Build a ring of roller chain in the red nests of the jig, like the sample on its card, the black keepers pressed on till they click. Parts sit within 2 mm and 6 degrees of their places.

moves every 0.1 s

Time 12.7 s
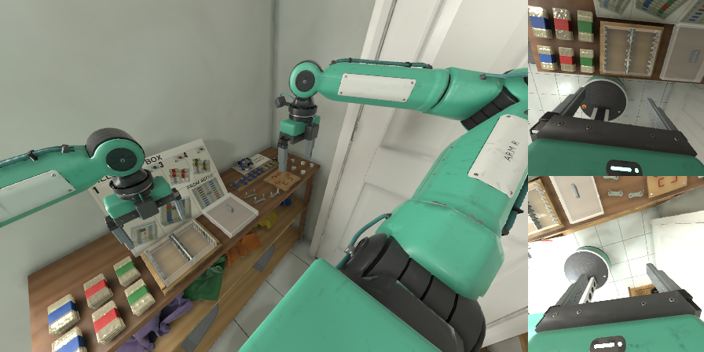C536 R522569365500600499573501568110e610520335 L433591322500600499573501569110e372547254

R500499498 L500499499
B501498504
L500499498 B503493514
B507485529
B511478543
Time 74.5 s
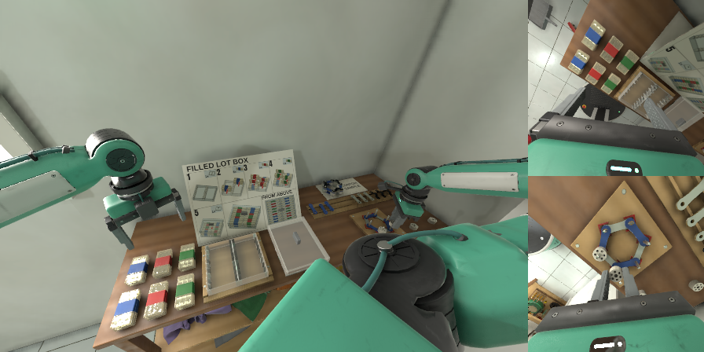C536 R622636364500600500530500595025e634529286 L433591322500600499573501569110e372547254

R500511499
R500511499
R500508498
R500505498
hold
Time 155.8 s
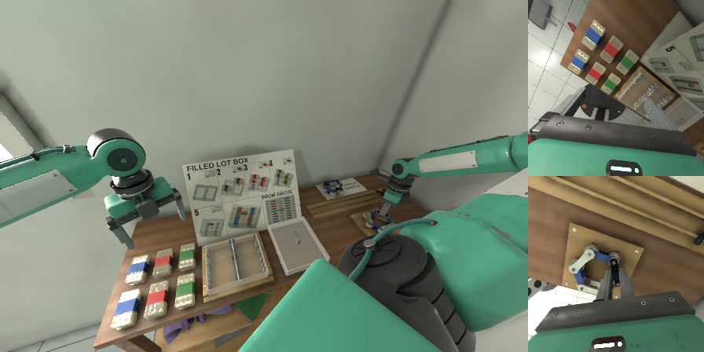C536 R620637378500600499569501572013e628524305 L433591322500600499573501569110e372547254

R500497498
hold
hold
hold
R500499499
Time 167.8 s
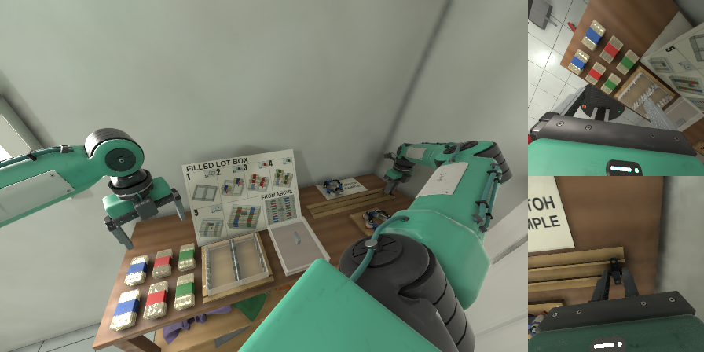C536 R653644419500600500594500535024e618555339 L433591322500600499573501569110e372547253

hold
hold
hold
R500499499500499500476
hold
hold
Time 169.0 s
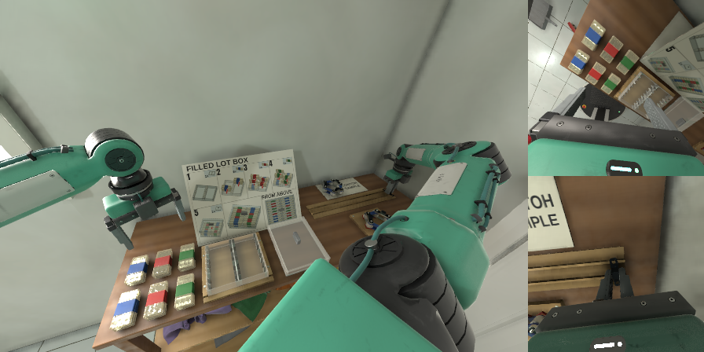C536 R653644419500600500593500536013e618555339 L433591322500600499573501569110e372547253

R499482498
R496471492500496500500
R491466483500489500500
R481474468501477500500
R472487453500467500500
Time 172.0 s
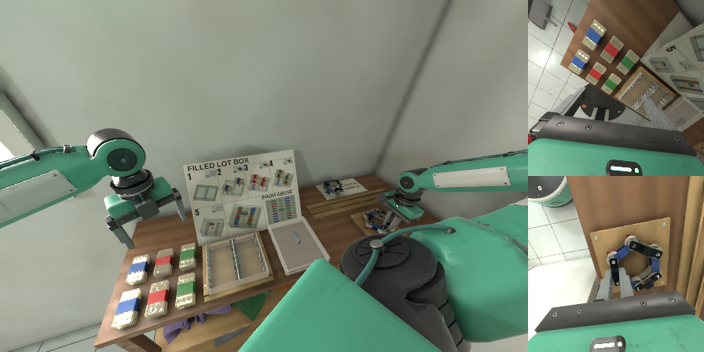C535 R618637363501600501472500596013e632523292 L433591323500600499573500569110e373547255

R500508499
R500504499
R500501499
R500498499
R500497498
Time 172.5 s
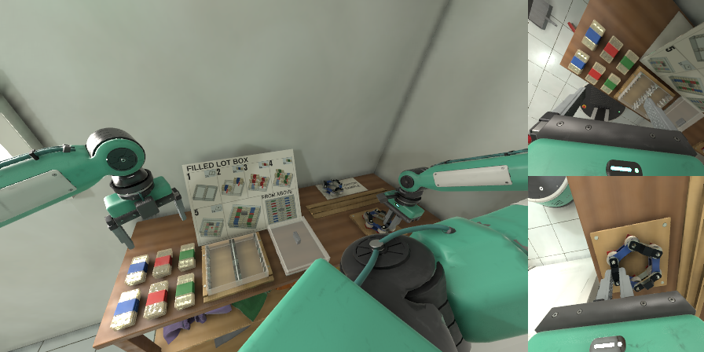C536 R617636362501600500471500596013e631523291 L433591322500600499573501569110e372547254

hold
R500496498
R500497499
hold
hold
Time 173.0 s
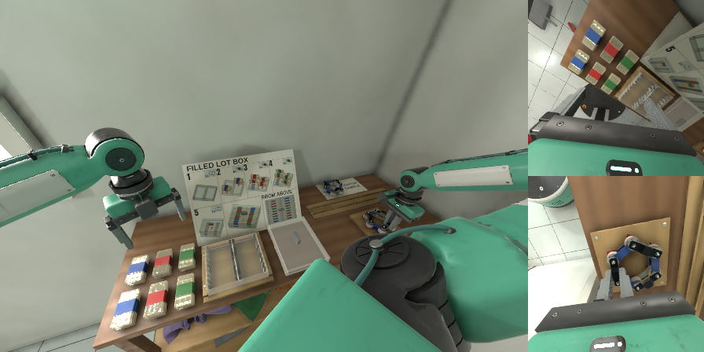C536 R617636362501600500471500596013e631522290 L433591322500600499573501569110e372547254

hold
R500500499
R500501499500500500511
hold
hold
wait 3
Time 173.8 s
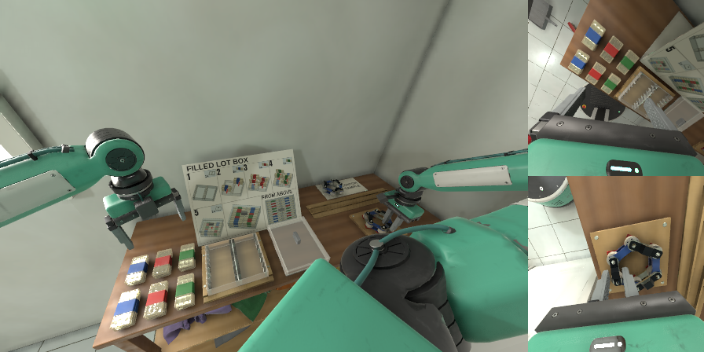C536 R617637362501600500471500596024e631523291 L433591322500600499573501569110e372547254

R500493498
R500484498
R499466498
R498451497500500500540
R494445491500500501540
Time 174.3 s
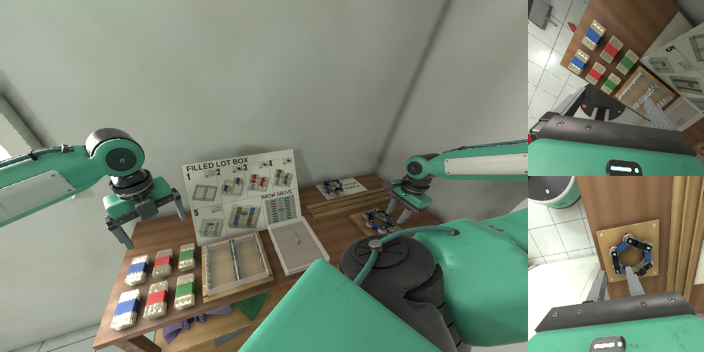C536 R616621362501600500471501596047e629518284 L433591322500600499573501569110e372547254

R490450486500500501534
R491466488
R494484492
R498495496
hold
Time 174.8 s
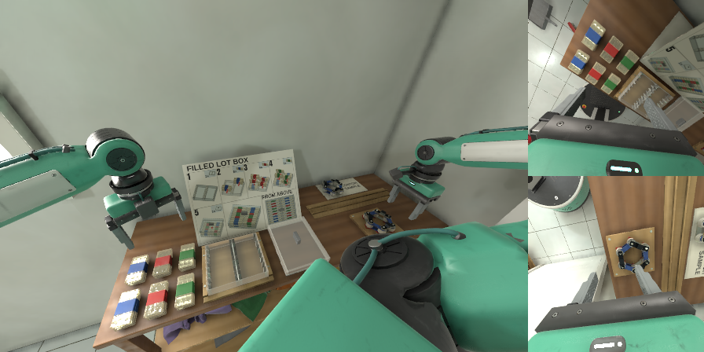C536 R613609358500600500471500596070e627512275 L433591322500600499573501569110e372547254

hold
hold
hold
hold
hold
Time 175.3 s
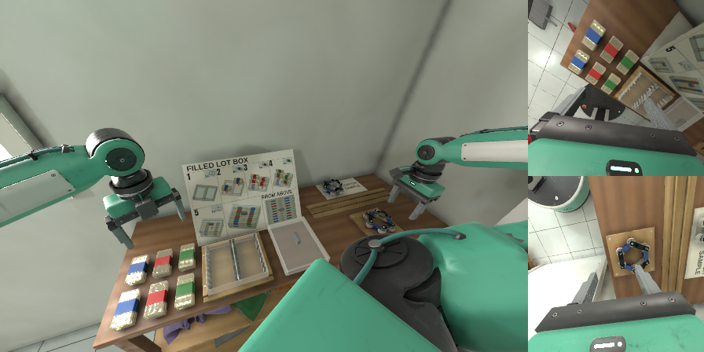C536 R613609358500600500471500596070e627512275 L433591322500600499573501569110e372547254

hold
hold
hold
hold
hold
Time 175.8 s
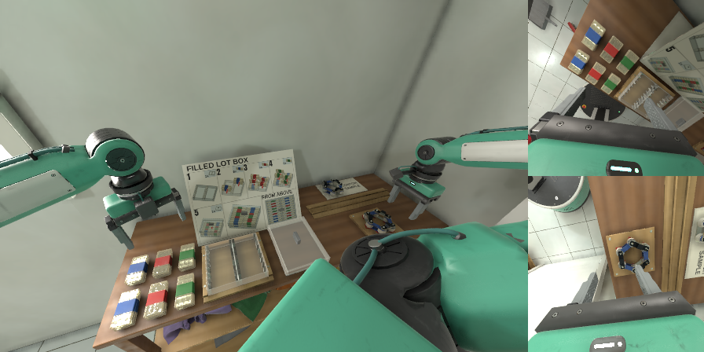C536 R613609358500600500471500596070e627512275 L433591322500600499573501569110e372547254

done
